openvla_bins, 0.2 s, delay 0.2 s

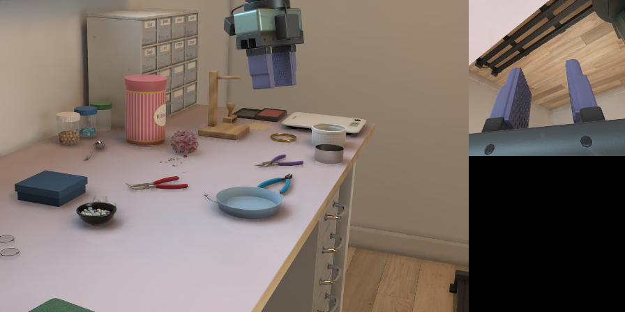R 60 -117 992, 10 99 12, 73 -16 67, 37. Camera 433, 4 -96 -28

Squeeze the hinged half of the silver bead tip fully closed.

110 114 165 118 150 129 83
